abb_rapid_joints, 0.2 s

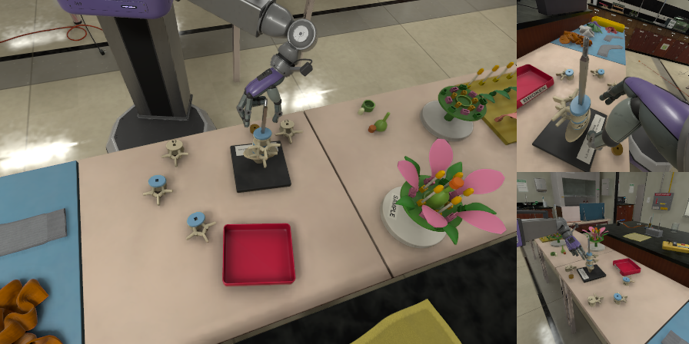R joints -61 83 212 -39 -99 148, 491 516 941, 39 9 -92, 19 -98 -1, 65, tips 15 8 122, 24 87 123, 6 87 123, -9 31 78, -18 32 70. Torso joints 705. Base. Camera 1023 482 1551, -51 4 -86, -1 100 6
MoveAbsJ [-61.5,83.1,211.7,-39.3,-99.3,147.8], vmax, fine, tool0;
g_MoveTo 64.7;
Set_thumb [14.8,7.7,121.8];
Set_index [23.7,87.4,123.1];
Set_middle [6.2,87.5,123.1];
Set_ring [-8.8,31.2,78.2];
Set_little [-18.5,31.9,70.2];
Set_torso [704.6];
Set_base [0.0,0.0,0.0];

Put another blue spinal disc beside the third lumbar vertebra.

MoveAbsJ [-59.5,83.9,227.3,-40.5,-98.6,145.7], vmax, fine, tool0;
g_MoveTo 65.0;
Set_thumb [14.9,7.6,121.8];
Set_index [23.6,86.8,123.0];
Set_middle [6.1,87.2,123.1];
Set_ring [-8.8,31.0,77.7];
Set_little [-17.6,31.8,70.0];
Set_base [0.1,0.0,0.0];
